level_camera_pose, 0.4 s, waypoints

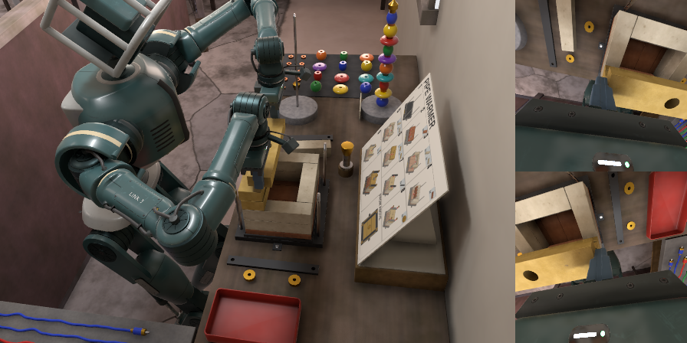R -61 748 774, 0 100 -2, -19 -2 -98, 0. L -16 748 1015, 1 100 1, -19 2 -98, 0. Base. Camera 955, -6 68 73, 100 9 0
R485687444500600498481498402000 L496687504501600501481502402000 B500500500

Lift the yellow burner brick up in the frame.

R478690446500600500481500402000 L489690504501600499481500402000
